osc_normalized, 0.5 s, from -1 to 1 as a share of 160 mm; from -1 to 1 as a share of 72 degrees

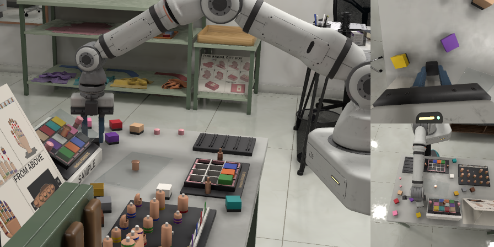R 716 -244 26, 0 0 -100, -99 10 0, 30. Camera 744 1344 606, -16 -93 -32, -99 16 3

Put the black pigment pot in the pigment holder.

[-0.377, 0.198, 0.322, 0.000, 0.001, -0.038, 0.99]
